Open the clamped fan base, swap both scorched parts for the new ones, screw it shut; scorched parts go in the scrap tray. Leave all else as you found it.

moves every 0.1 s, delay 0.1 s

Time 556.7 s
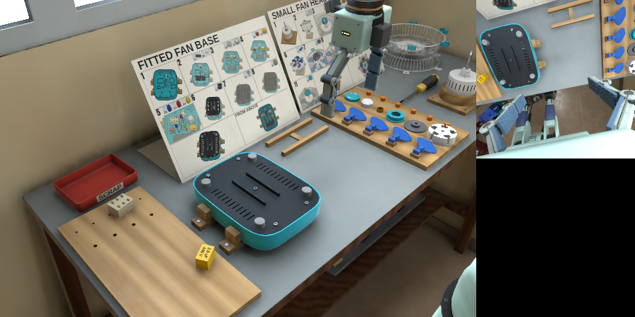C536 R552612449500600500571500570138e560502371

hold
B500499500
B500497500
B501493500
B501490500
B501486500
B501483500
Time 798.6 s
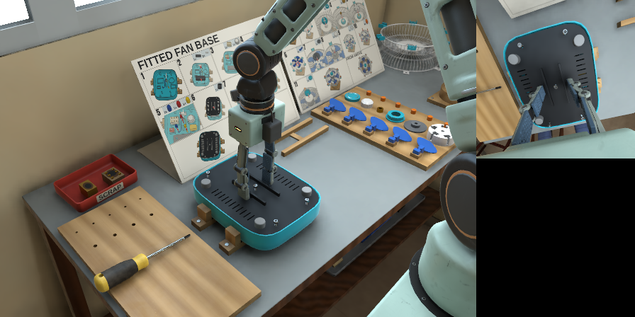C536 R506652436500600500574500567057e551515401

Re481496487
hold
hold
R500490500
R497480498500501500500
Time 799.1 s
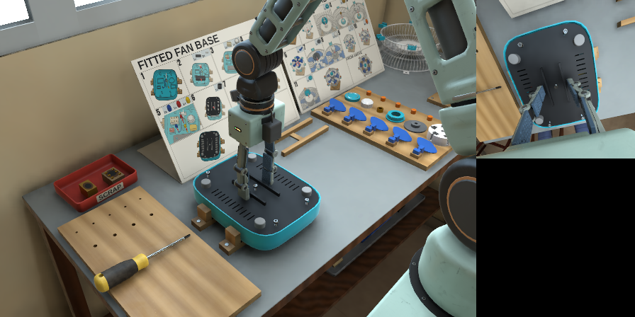C536 R506652436500600500574499567057e543513396

R484480487500511500500
R469487476499522500496
R457495467499530500500
R452498463500534500496
R450500461500535500500
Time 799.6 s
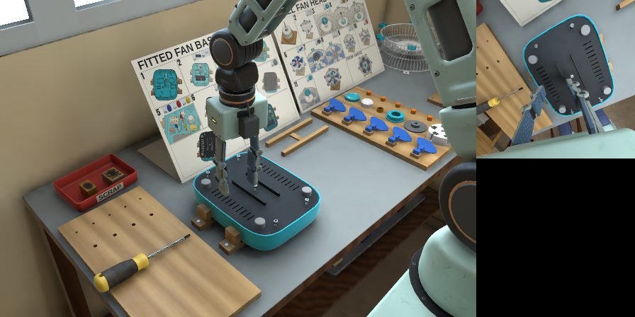C536 R494644428500600500590500544053e538509388

R451500462500534500497
R451500462500535500500
R451500461500536501500
R452500463500535501500
R452501463500535501496
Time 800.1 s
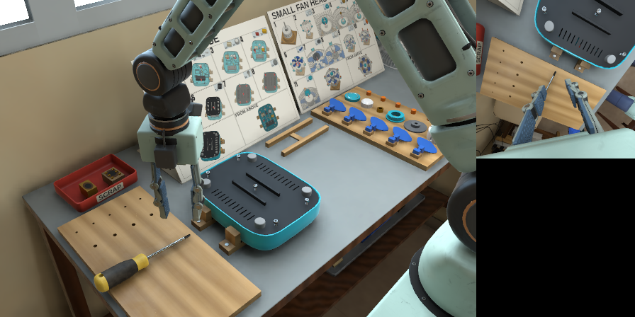C536 R467644407501600500598500480048e520512374

R453503464500534501500
R459506468500531501500
R470509477500525501500
R483511487500517500500
R493507494500509501500
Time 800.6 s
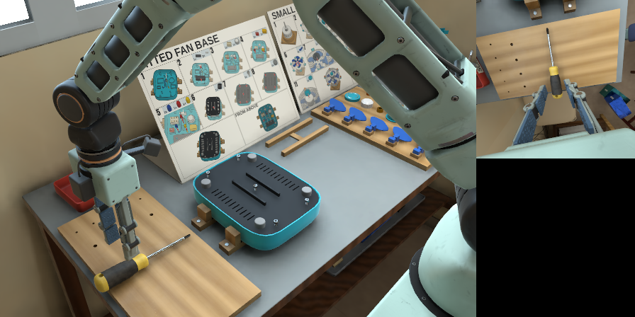C536 R445647390500600500571500429044e505520361

R498503498
hold
hold
hold
R500508501
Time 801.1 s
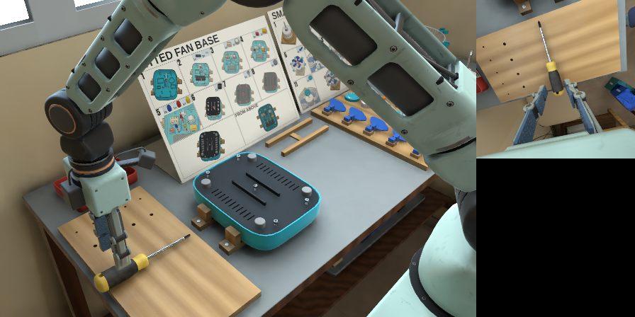C536 R443649389499600500565501424044e503521360

R499516501
R499524501499499499500
R499526501
R500522500
R501516499
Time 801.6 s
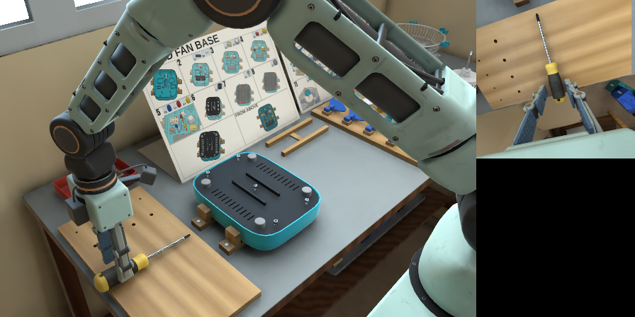C536 R442659389500600500565499424044e499527362

R500508500
R500504500
R500502500
hold
hold
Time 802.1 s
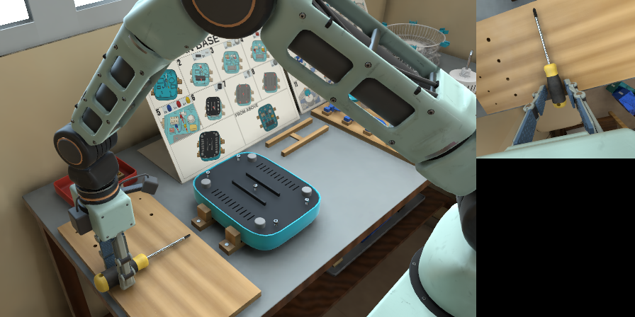C536 R442663389500600500565500424044e497529363

R500499500500500501478
hold
hold
hold
hold
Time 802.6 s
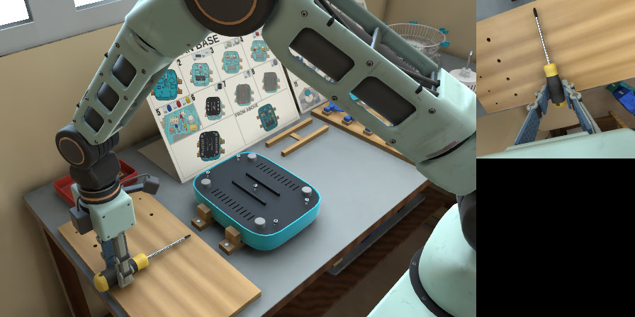C536 R442662389499600500565500424032e498529363

hold
hold
hold
R500490500
R502479501499500501500
R511470504494500506500
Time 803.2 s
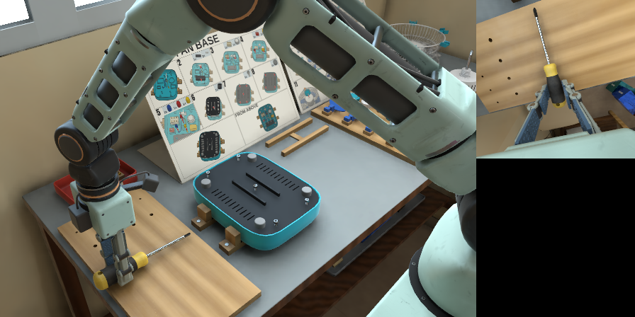C536 R442660389499600500565500424032e498528362

R521466506488499512500
R529464509484499517500e557465543
R532465510482499519500e559472541
R533468510482499519500e557481539
R531471511483499518500e553490537
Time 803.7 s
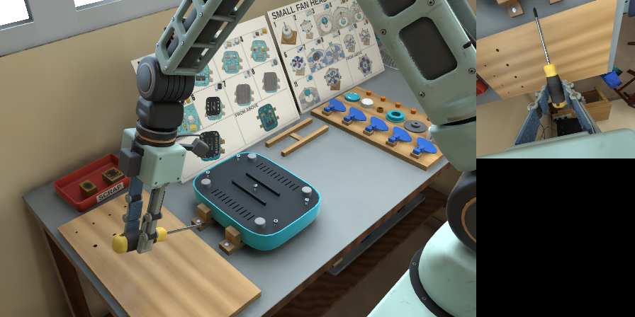C536 R455642393473593476566501425032e522512377

R525481513487499514500e538498529
R519491513492499509500e523502521
R510498508
R503500502499500501500
hold
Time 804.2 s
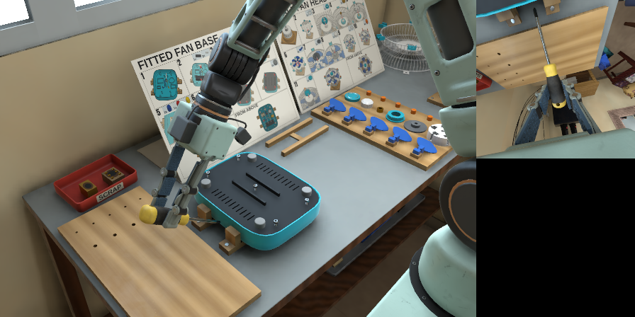C536 R466635398457582462567501426032e540510390

R500500500
hold
hold
R507494507503500496500
R515487514506500493500
R519480517510500489500
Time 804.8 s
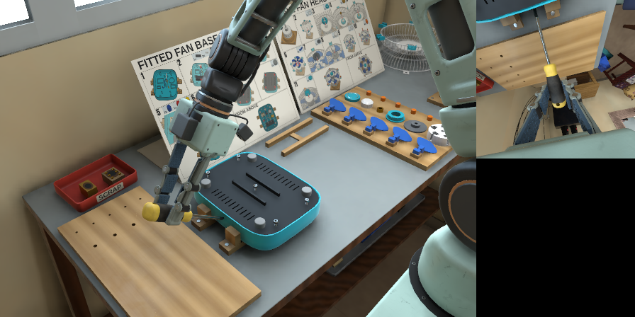C536 R467633399459584464567500426032e540509389

R523477521514500485500
R524477523515500483500
R526480524515500483500
R528486526515500483500
R527490526515500485500
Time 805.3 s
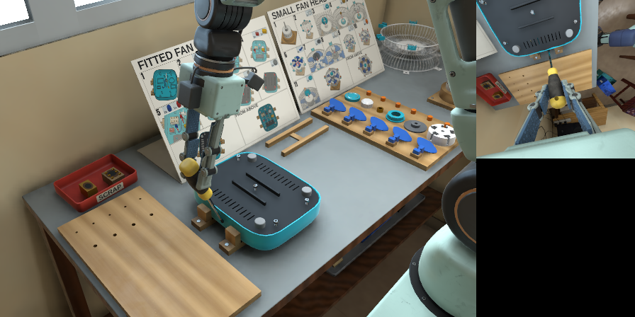C536 R480623411484598485567500426032e540500373

R522493521512500488500
R515494515508500492500
R504490504504499495500
R495484496502496497500
R493472493501483499500
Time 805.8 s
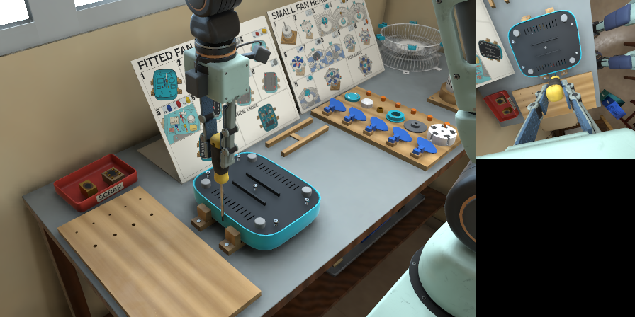C536 R488618418500600500568500426031e540499367

R498466497500468500500
R506474505499454500500
R510491510499446499500
R511500513499442499500
R512501513500442500500
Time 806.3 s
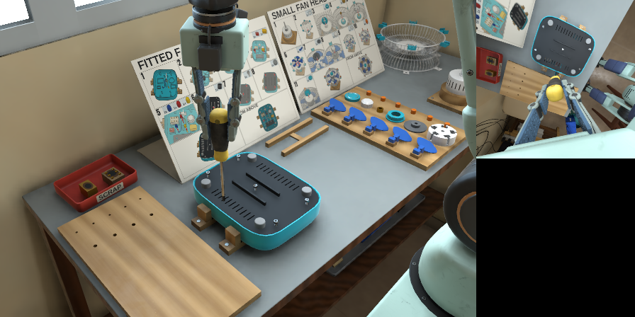C536 R490607419500600500600500492031e546496365

R512500513500441500500
R512499512500441500500
R512500512500441499500
R512500513500441499500
R512500513500442500500
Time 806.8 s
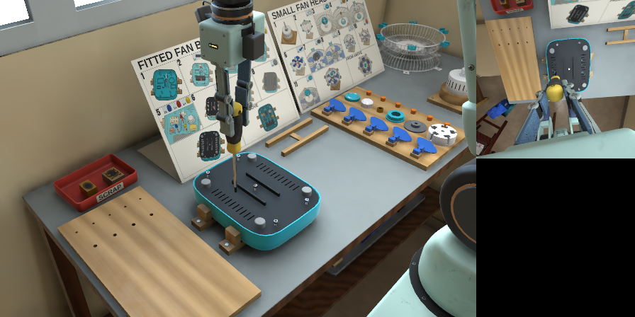C536 R496607426500600500552500585031e549496368

R512500513500442500500
R512500513500441499500
R511500512500441499500
R511500512500445500500
R510500511500449500500
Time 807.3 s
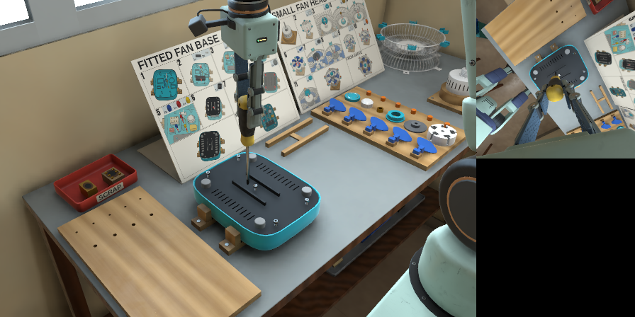C536 R503607433501600500449501586031e553497373

R506501507500461500500
R503503503500474500500
R501504501501486500500
R500504500
hold
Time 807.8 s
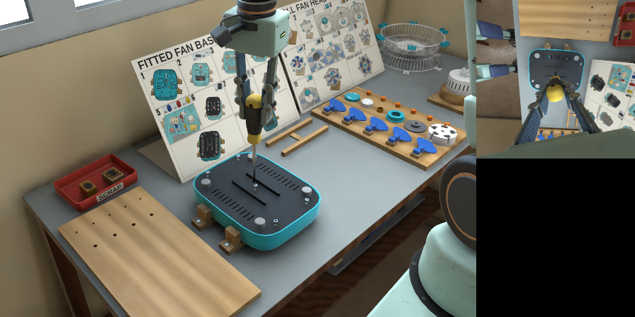C536 R505608436500600501413500548031e555498375

hold
R500500500
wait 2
R502501504499476500500
R503502507499452500500e509504511
R503502506500443500500e511504511
R501500502501446500500
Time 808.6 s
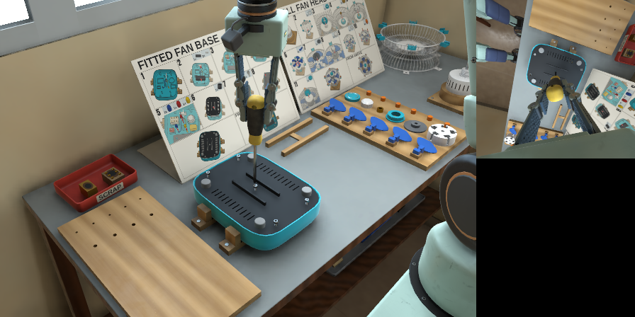C536 R506609437500600500401500516031e557499378

R499501499500467500500
R499503499500488500500
R500506500500498500500
R501507500
hold
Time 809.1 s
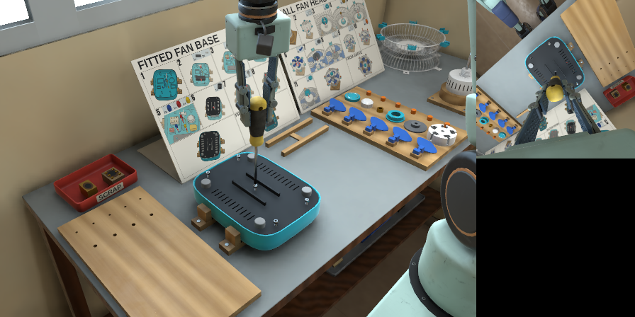C536 R506611437500600500406500465031e559500380

hold
R500502500500524500500
R501502501500548500500
R501502500500557500500
R501501499500558500500
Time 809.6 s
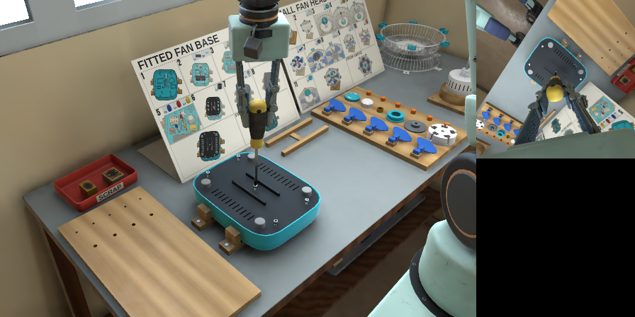C536 R506612437500600500400500499031e557500380

R501501499500558500500
R500501499500558500500
R500501499500558500500
R500501498500558500500
R500501498500559500500
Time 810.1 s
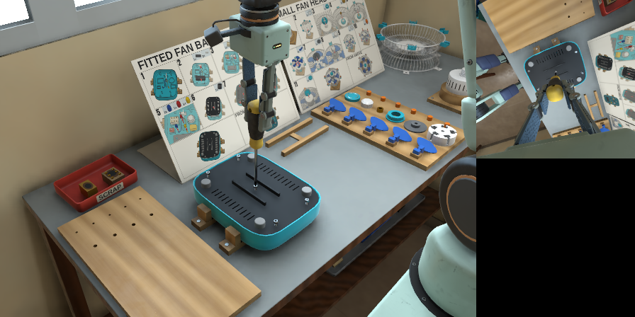C536 R506612437500600500452500588031e553499377

R499502499500558500500
R499502499500557500500
R499502499500558500500
R499502499500558500500
R498502500500559500500
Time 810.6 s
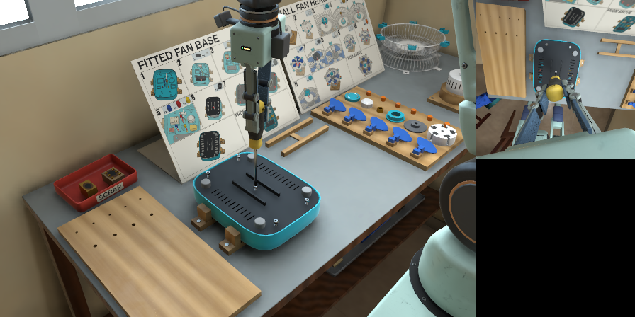C536 R506612436500600500555500584031e550498374

R498502500500558500500
R499502500500557501500
R499502501500558501500
R499502501500558500500
R498502501500558500500
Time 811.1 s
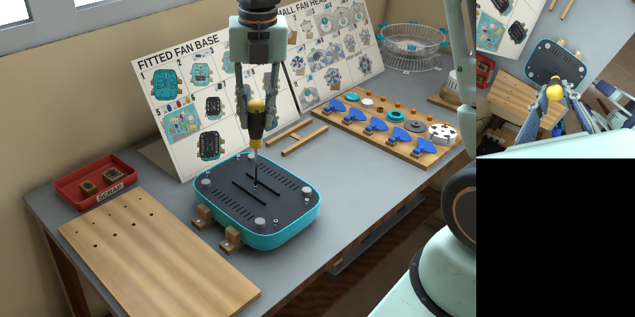C536 R505612436500600500598500479031e545499371

R499502501500558500500
R499502501500557501500
R500501501500554500500
R500497501500534500500
R500494501500509500500
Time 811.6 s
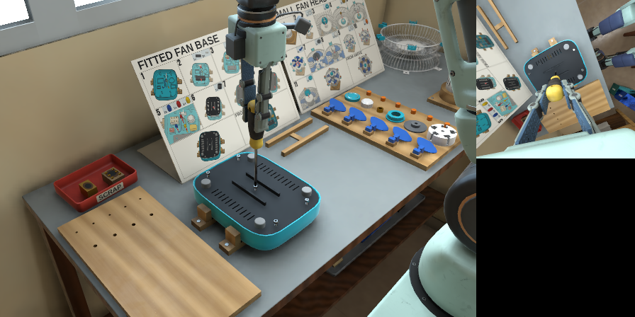C536 R505612437500600500540500409031e542499369

R500494500500478500500
R500497499500455500500
R500499499500444500500
R501500499500442500500
R501500499500442500500
